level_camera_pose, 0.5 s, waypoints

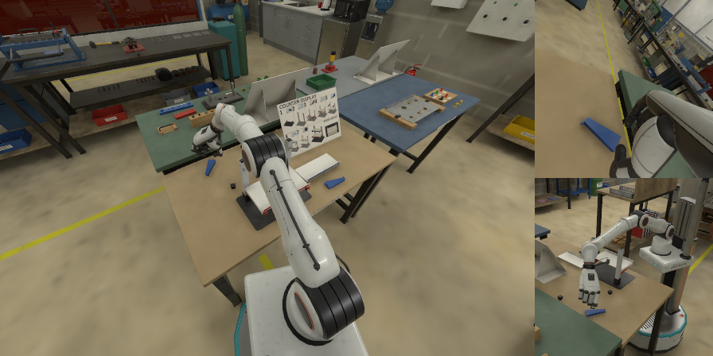R -308 690 748, 2 99 13, -100 1 8, 24, tips 24 35 154, 24 99 156, 9 62 105, -14 57 94, -30 55 85. Base. Head -11 49. Camera 756, 0 76 65, 100 0 0
R423673437502599513400501508024t500500500i500500500m500500500r500500500l500500500 B500500500 E500500

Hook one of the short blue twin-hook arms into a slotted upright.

R421674438501599514400500508025r500501500l500501500
